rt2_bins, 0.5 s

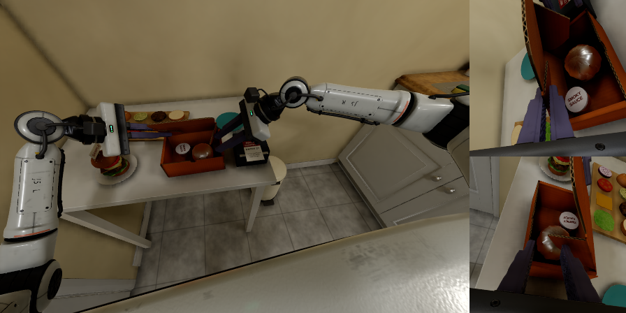R 497 -47 984, 20 69 -69, 97 -8 21, 40. L 564 115 1001, 40 -73 -55, -77 6 -64, 7. Base. Head -13 52. Camera 143 -17 1353, 61 -14 -78, -22 -97 0

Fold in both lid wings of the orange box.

0 135 108 160 131 128 115 208 124 129 125 128 111 127 254 128 128 128 128 128
